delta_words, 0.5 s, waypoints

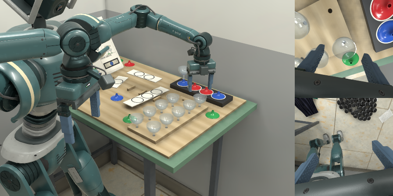R -156 450 707, 0 100 0, -36 0 -93, 110. L 215 690 1366, 0 100 0, 98 0 20, 77. Base. Camera 807, -1 48 88, 100 1 0

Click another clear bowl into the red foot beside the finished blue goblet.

R right 0 L right 3 down 34 near 6 tipaway 0
